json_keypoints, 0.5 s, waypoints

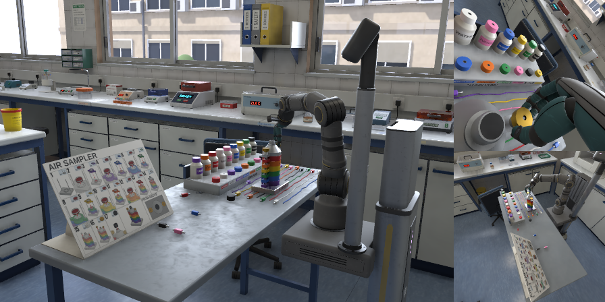R 389 -235 195, 0 0 -100, 61 -80 -1, 24, tips 13 20 104, 18 57 105, 3 55 106. Base. Camera -365 1462 606, 50 -83 -24, -86 -52 1
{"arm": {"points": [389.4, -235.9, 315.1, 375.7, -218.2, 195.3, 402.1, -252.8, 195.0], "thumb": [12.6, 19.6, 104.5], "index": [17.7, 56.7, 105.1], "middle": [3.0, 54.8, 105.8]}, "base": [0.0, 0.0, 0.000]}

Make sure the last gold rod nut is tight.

{"arm": {"points": [387.5, -235.2, 314.0, 382.5, -222.0, 194.0, 392.7, -248.6, 194.0], "thumb": [13.6, 38.2, 99.4], "index": [17.0, 44.5, 101.9], "middle": [3.6, 50.2, 103.5]}, "base": [0.1, 0.2, -0.001]}
